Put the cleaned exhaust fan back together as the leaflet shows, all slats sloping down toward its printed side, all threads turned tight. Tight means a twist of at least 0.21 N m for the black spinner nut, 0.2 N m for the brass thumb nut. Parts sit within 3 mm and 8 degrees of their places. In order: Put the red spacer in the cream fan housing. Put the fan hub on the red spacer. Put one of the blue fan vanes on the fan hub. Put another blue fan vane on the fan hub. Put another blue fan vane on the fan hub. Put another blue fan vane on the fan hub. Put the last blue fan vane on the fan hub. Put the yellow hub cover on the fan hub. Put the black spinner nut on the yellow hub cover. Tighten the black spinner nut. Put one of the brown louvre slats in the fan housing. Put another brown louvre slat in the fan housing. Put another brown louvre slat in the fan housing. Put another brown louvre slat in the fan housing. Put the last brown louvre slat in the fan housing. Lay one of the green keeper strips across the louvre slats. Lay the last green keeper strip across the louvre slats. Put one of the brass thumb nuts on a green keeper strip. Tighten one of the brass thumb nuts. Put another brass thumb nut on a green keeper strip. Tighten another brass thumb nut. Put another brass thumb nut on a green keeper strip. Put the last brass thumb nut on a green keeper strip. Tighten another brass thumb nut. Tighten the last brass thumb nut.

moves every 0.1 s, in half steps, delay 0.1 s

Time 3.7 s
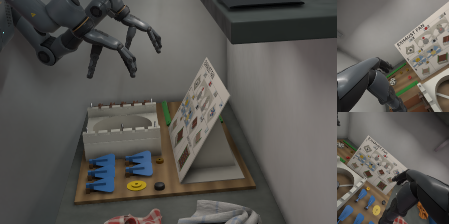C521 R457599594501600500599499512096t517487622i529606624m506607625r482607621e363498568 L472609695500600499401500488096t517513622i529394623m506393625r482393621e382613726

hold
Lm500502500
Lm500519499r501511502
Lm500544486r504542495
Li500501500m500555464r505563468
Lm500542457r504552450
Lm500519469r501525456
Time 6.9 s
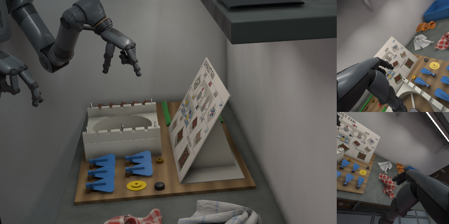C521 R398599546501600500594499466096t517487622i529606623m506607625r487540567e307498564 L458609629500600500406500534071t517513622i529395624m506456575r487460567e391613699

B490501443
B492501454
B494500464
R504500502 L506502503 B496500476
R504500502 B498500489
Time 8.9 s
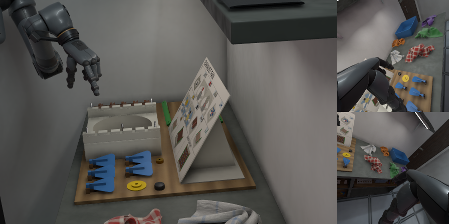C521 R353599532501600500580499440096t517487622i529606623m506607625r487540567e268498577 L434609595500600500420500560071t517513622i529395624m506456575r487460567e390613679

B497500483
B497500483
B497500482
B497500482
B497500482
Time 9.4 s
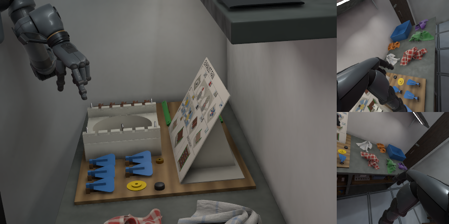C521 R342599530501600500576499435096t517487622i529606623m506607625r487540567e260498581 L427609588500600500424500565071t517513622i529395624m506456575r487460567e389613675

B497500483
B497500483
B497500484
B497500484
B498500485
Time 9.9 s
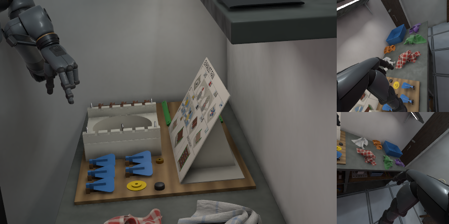C521 R332599530501600499572499430096t517487622i529606623m506607625r487540567e253498586 L420609582500600500428500570071t517513622i529395624m506456575r487460567e388613671

B498500486
B498500487
B498500488
B498500489
B498500491
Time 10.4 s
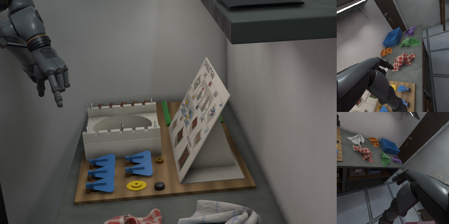C521 R323599530501600499568499427096t517487622i529606623m506607625r487540567e247498590 L414609577500600500432500574071t517513622i529395624m506456575r487460567e386613667

B498500492
B499500493
B499500494
B500500496
hold
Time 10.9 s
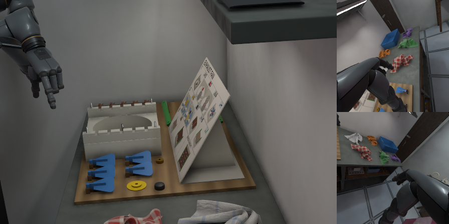C521 R319599530501600499566499425096t517487622i529606623m506607625r487540567e245498592 L411609575500600500434500575071t517513622i529395624m506456575r487460567e386613666

hold
hold
hold
hold
hold
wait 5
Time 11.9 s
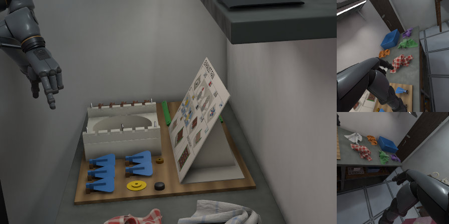C521 R319599530501600499566499425096t517487622i529606623m506607625r487540567e245498592 L411609574500600500434500575071t517513622i529395624m506456575r487460567e386613666

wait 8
B502500495
B505500482
B510500464
R497502497 L499500496 B515499447
L496500493 B518499437
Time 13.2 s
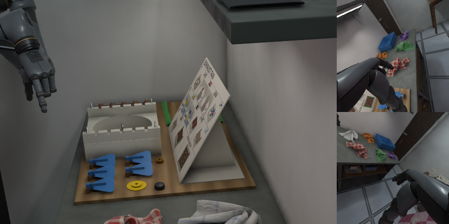C521 R311598528500600499561499421096t517487622i529606623m506607625r487540567e242498594 L406609566499600499440500580071t517513622i529395624m506456575r487460567e386613661

R496502496 B520499434
B519499436
L500500503 B518499441
B514499452
B509500468
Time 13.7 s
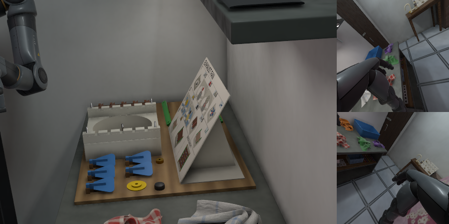C521 R281599522500600499540499409096t517487622i529606623m506607625r487540567e230498604 L382609536500600500460500592071t517513622i529395624m506456575r487460567e386613634

L503500503 B504500486
R504498502 L505498506 B508500498
B519500502
B534500502
B546500501
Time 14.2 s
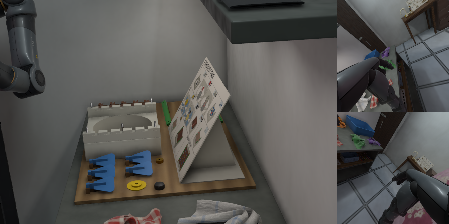C521 R278598519501600498536498407096t517487622i529606623m506607625r487540567e229498603 L380608530500600499464501593071t517513622i529395624m506456575r487460567e386613624

B554500500
B556500500
B553500499
R500496508 L498496507 B544500499
B532500499
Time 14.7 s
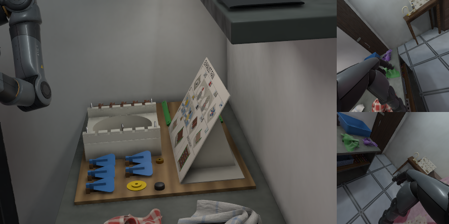C521 R289599489500600500537500407096t517487622i529606623m506607625r487540567e239498577 L391610500499600500464500593071t517513622i529395624m506456575r487460567e397613598

B517500500
B505500502
B500500508
B501500516
B503500526
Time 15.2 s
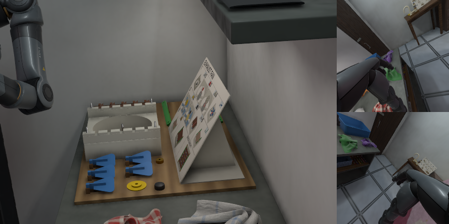C521 R292598484501600499538499407096t517487622i529606623m506607625r487540567e243498568 L394609496500600500463500593071t517513622i529395624m506456575r487460567e400613590

B504500534
R507502493 L507504493 B505500542
R504500499 B506500548
L501498504 B507500554
B508500559
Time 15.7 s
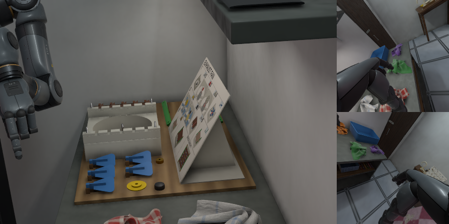C521 R316599477501600499551499414096t517487622i529606623m506607625r487540567e252498554 L414609504500600500449500586071t517513622i529395624m506456575r487460567e405613598

B508500565
L503502500 B509500570
R504500499 B510500575
B510500578
B510501581
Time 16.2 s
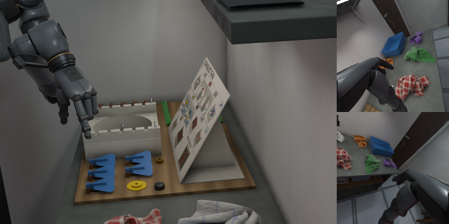C521 R356599474501600500571499430096t517487622i529606623m506607625r487540567e274498533 L445610526500600500429500571071t517513622i529395624m506456575r487460567e412613613

L500498503 B511501584
B511501584
B511501584
B510501583
B510501582
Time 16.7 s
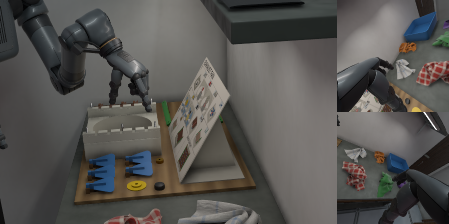C521 R405599485501600500589499455096t517487622i529606623m506607625r487540567e309498515 L474609561500600500411500545071t517513622i529395624m506456575r487460567e415613634

B510501579
B510501576
B510501573
B509501568
B508501562
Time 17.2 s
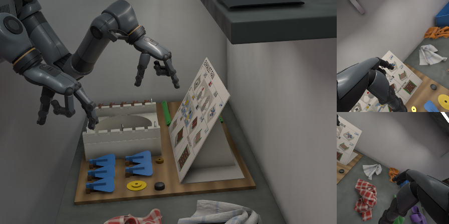C521 R445599507501600500599499483096t517487622i529606623m506607625r487540567e345498509 L489609600500600499402500518071t517513622i529395624m506456575r487460567e412613653

R497500500 B507501556
B506500550
L499498499 B506500543
B505500536
L500500497 B504500529
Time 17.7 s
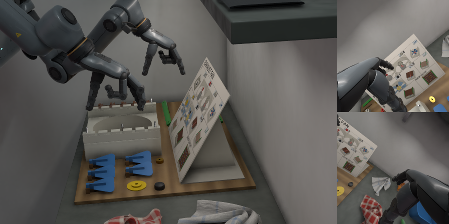C521 R468599529501600500600499502096t517487622i529606623m506607625r487540567e370498511 L492609628500600499400500498071t517513622i529395624m506456575r487460567e406613666

R499500499 B503500521
R497498497 B502500513
L497498497
hold
hold
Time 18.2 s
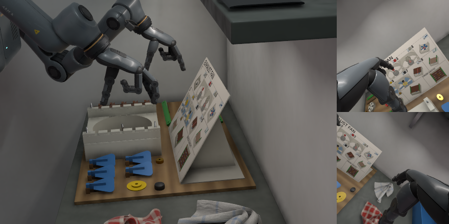C521 R473599536501600500600499508096t517487622i529606623m506607625r487540567e379498513 L493609636500600499400500492071t517513622i529395624m506456575r487460567e404613670

R499500499
hold
hold
hold
hold
L499516523500506500500t500497501i499508502e494504538
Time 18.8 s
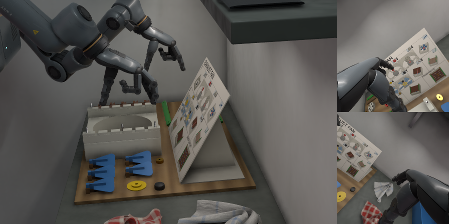C521 R473599535501600500600499508096t517487622i529606623m506607625r487540567e378498513 L493609636500600499400500493071t517513622i529395624m506456575r487460567e404613670

L499534550500512500500t500492502i499513502e485504581
L498548572500518500500t500488501i499515498e470506595
L497558586500522500500t500489501i499511495e455510579
L497560589500522500500t500490497i499510489e448510561
L496560588500522500500t500489491i499512486e449506554
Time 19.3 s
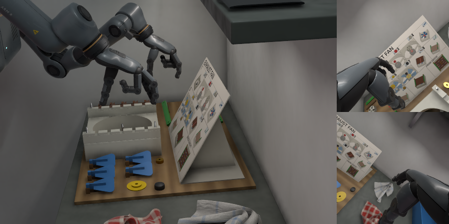C521 R473598535501600500600499508096t517487622i529606623m506607625r487540567e378498513 L492621652500600500400500508049t517500624i527413621m506456575r487460567e398615687

L496560585500522500500t500487485i499511489
L497560586500522500500t500489487i500505495
L497560589500522500500t500490492i500502499
L499562591500522500500t500500501i500504499
L499560588500522500500t501492499i499512496m500500498r500500498
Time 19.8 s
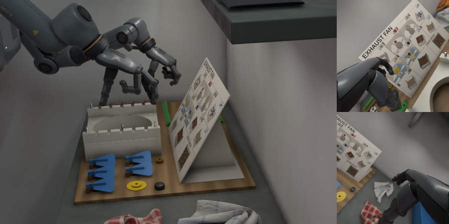C521 R473599535501600500600499508096t517487622i529606623m506607625r487540567e378498513 L492638676500600500404500529025t517483608i527425609m506456575r487460567e386615701

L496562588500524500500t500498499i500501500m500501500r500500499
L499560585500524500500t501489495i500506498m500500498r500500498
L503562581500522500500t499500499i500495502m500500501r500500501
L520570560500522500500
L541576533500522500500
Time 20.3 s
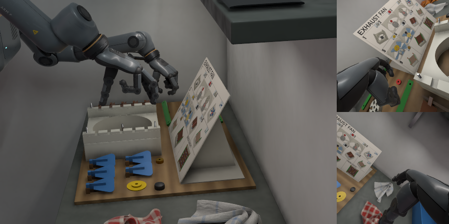C521 R473598535501600500600499508096t517487622i529606623m506607625r487540567e378498513 L492655699499600500413500549016t518476607i526431608m506456574r487460566e383610711

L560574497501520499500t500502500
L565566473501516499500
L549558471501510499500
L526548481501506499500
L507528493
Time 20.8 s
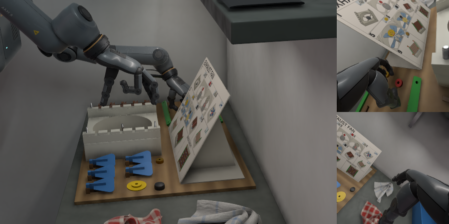C521 R473599535501600500600499508096t517487622i529606623m506607625r487540567e378498513 L507675697499600500421500562021t517479607i526428609m506456575r487460567e404604703

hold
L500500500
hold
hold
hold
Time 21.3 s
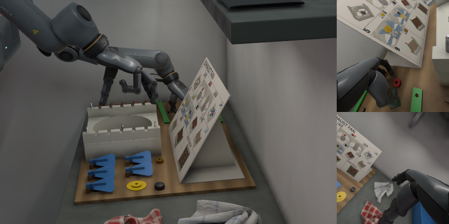C521 R473598535501600500600499508096t517487622i529606623m506607625r487540567e378498513 L507676696500600500422500562021t517479607i526428609m506456575r487460567e405604702

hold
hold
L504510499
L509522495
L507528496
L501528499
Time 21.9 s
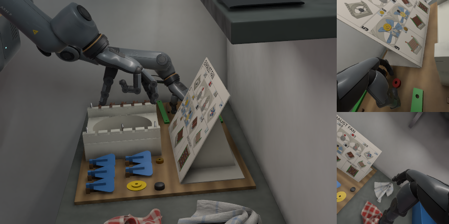C521 R473598535501600500600499508096t517487622i529606623m506607625r487540567e378498513 L508678696500600500421500562021t517479607i526428609m506456575r487460567e407604700

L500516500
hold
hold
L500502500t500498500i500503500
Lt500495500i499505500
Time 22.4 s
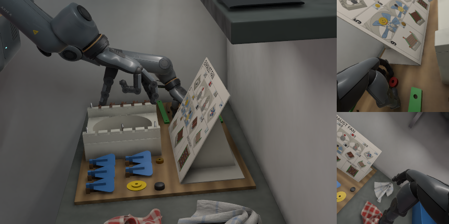C521 R473598535501600500600499508096t517487622i529606623m506607625r487540567e378498513 L508682696500600500422500562021t517479607i526428609m506456575r487460567e409603698

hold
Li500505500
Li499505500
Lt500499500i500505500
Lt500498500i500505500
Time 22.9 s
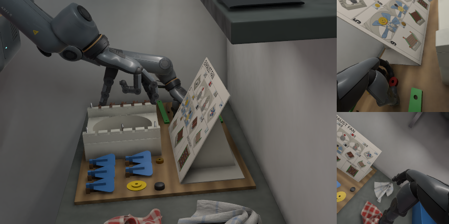C521 R473599535501600500600499508096t517487622i529606623m506607625r487540567e378498513 L508682696500600500422500562013t517474607i526434609m506456575r487460567e409603698

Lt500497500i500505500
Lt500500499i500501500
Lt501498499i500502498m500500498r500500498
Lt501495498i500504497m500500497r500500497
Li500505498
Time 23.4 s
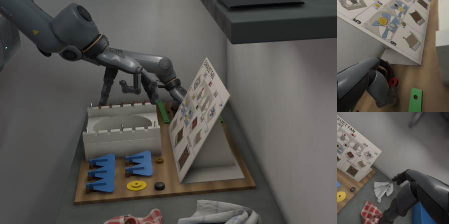C521 R473599535501600500600499508096t517487622i529606623m506607625r487540567e378498513 L508682696500600500422500562011t517474607i525437609m506456575r487460566e409603698

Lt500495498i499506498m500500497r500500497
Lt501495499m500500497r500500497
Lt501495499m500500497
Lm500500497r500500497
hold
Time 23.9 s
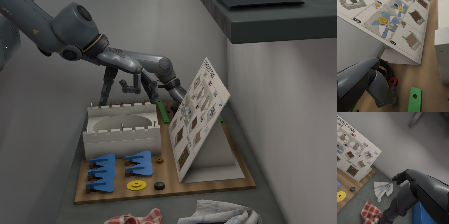C521 R473599535501600500600499508096t517487622i529606623m506607625r487540567e378498513 L508682696500600500421500562009t517472607i525437609m506456570r487460562e409603698

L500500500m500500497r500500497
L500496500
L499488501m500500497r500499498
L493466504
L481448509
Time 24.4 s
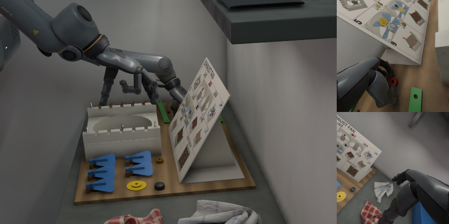C521 R473599535501600500600499508096t517487622i529606623m506607625r487540567e378498513 L508681696500600500421500562009t517472607i525437609m506456566r487459558e408603699

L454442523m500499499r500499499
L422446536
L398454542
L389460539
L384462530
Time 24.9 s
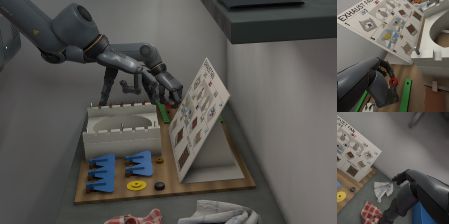C521 R473599535501600500600499508096t517487622i529606623m506607625r487540567e379498513 L492667703500600501421500562009t517472607i525437609m506455564r487458557e387608712

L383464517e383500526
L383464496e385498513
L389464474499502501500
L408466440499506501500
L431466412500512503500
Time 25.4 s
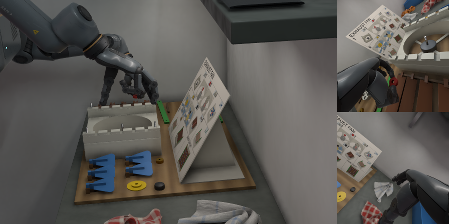C521 R473599535501600500600499508096t517487622i529606623m506607625r487540567e379498513 L461657704501600500422500562010t517472607i525437609m506455564r487458557e355608718

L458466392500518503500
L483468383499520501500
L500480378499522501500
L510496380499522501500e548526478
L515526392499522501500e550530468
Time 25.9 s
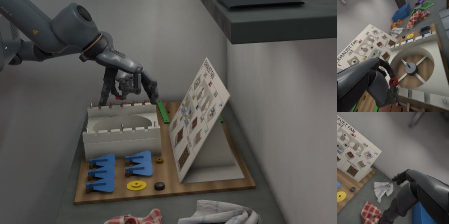C521 R473599535501600500600499508096t517487622i529606623m506607625r487540567e378498513 L451648672500600501434499575010t517472607i525437609m506455564r487458557e353611714

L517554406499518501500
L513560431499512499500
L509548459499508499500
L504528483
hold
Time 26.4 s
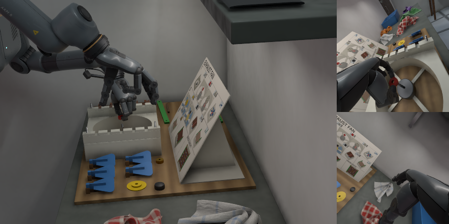C521 R473599535501600500600499508096t517487622i529606623m506607625r487540567e378498513 L454660654499600500444499583010t517472607i525437609m506455564r487458557e361615708

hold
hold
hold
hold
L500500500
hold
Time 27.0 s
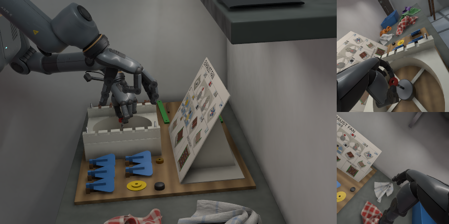C521 R473599535501600500600499508096t517487622i529606623m506607625r487540567e378498513 L455661653500600500444500583010t517472607i525437609m506455564r487458557e361615707

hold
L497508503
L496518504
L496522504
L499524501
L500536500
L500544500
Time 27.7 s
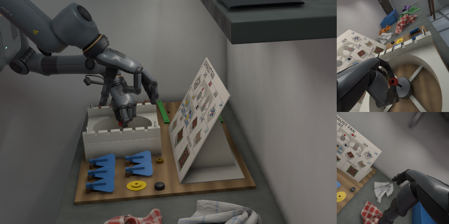C521 R473599535501600500600499508096t517487622i529606623m506607625r487540567e378498513 L454665654500600500444500583010t517472607i525437609m506455564r487458557e360615707

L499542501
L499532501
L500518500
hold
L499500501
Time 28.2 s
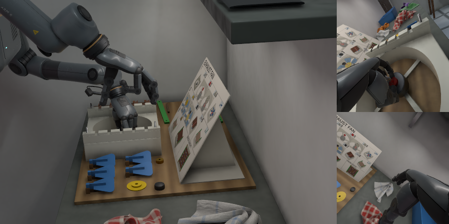C521 R473599535501600500600499508096t517487622i529606623m506607625r487540567e378498513 L454675654500600500444500583009t517472607i525437609m506455564r487458557e360616706

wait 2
Lt501498499i500503499
L500500500t500499500i500501500
Lt500501500i500499500
Lt500502500i500498500
Lt500503501i500498500
Lt500504501i500497500
Lt500505501i500495500
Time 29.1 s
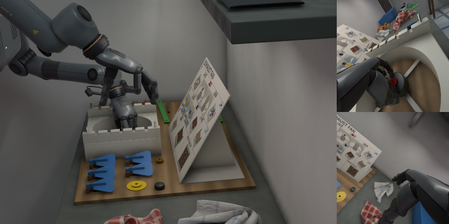C521 R473599535501600500600499508096t517487622i529606623m506607625r487540567e378498513 L454675654500600500444500583013t517474608i526434609m506455564r487458557e360616706

Lt500505500
Lt500504499i500498500
hold
Lt500500499i500501500
Lt500498500
L500486500
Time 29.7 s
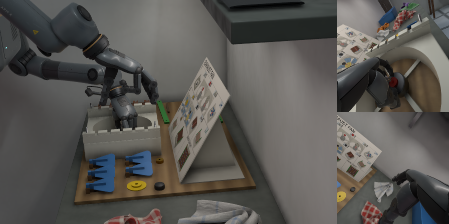C521 R473599535501600500600499508096t517487622i529606623m506607625r487540567e378498513 L454675654500600500444500583020t517479607i526431609m506455564r487458557e360616706

L501460501
L505430506i500499500m500501504r500501504e504494513
L512404513m500502507r500501505e512490519
L519396524m500502508r500500506e524486524
L527406532m500500506r500501506e531484526
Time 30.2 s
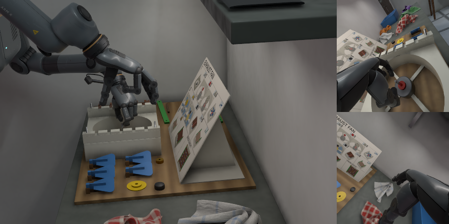C521 R473599535501600500600499508096t517487622i529606623m506607625r487540567e378498513 L455661655500600500444500583017t517477607i526431609m506456567r487459560e361615708

L531434537499502501500m500499504r500501505
L534468540
L525492531m500500502
L512500513
L503500503
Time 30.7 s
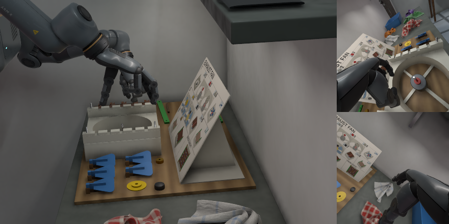C521 R473599535501600500600499508096t517487622i529606623m506607625r487540567e378498513 L463646665499600499445500583017t517477607i526431609m506456574r487460566e368611714

hold
hold
Lt500500501i500498502
Lt500505508i501491510m500499511
Lt500518515i502478516m500485534
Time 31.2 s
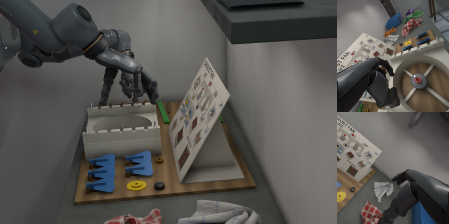C521 R473599535501600500600499508096t517487622i529606623m506607625r487540567e378498513 L463646665499600499445500583018t517477608i526429610m506457575r487460566e368611714

Lt500528514i502471512m500462546
Lt501528507i502477505m500442537
Lm500456516
Lt500508499i501494499m500473502
Lt500504499m500488499
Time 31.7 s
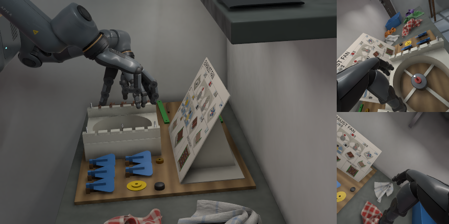C521 R473599535501600500600499508096t517487622i529606623m506607625r487540567e378498513 L463646665499600499445500583096t517511623i529396624m506400625r487460566e368611714

hold
hold
L516500521500482500500t500493502i499505501m500506500
L533502545500464500500t500489502i499511501m500512500
L552506569500446500500t500489501i499510500
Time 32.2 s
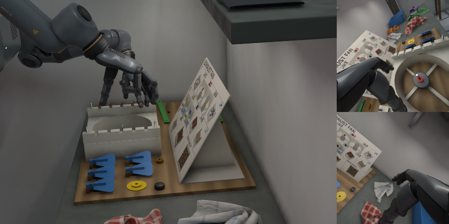C521 R473599535501600500600499508096t517487622i529606623m506607625r487540567e378498513 L467646670499600499434500575090t517507624i528402626m506399625r487460566e368612713

L567508585500434500500t500495500i499507499m500510500
L574512593501428499500t500497500i500500499m500504500
L575518597501426499500t500496500i500502500m500504500
L572526594501426499500i500501500m500500499
L572528594501426499500t500499500m500502500
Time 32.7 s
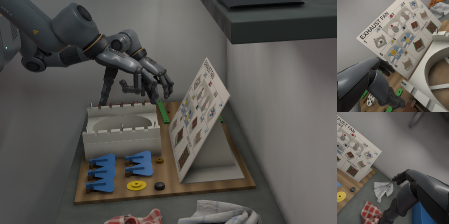C521 R473598535501600500600499508096t517487622i529606623m506607625r487540567e378498513 L484650692499600499403500525074t517499624i528408625m506409625r487460566e372614708

L571530593501426499500t500499500m500501500
L574532593503426497500t500495500i500502500m500504500r500500499
L572532591503426497500t500498500i500500499m500501500r500500501
L572532591501428499500t500495500i500503500m500502500r500500499
L568534587503432500500t499502500i500499500m500498500r500500501
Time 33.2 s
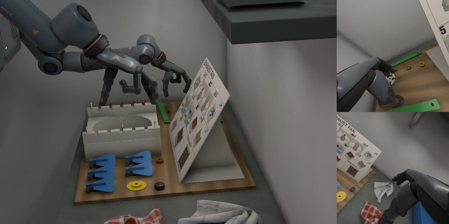C521 R473598535501600500600499508096t517487622i529606623m506607625r487540567e378498513 L504658717500600498410499457068t517495624i528410624m506411625r487460566e389615698

L563536575503438500500
L541540552503458497500i500499500
L523540528503476497500
L506526513
hold
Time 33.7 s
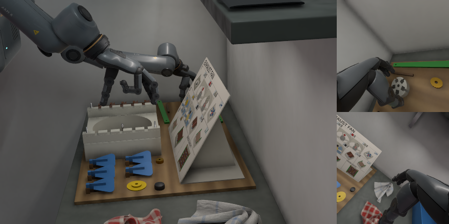C521 R473599535501600500600499508096t517487622i529606623m506607625r487540567e378498513 L516669732500600499434500425071t517497624i528410625m506409625r487460567e412603692

hold
hold
hold
hold
hold
